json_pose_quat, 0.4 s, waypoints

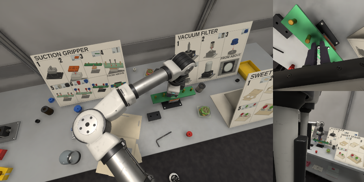R 591 -315 96, 1 1 -100, 63 -77 0, 9. Base. Camera 445 -16 655, 41 -27 -87, -60 -80 -4
{"arm": {"position": [0.591, -0.315, 0.096], "rotation": [0.002, -0.942, -0.336, -0.003], "gripper": 0.009}, "base": [0.000, 0.000, 0.000]}

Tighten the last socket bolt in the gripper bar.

{"arm": {"position": [0.591, -0.316, 0.096], "rotation": [0.001, -0.980, -0.198, -0.002], "gripper": 0.024}}
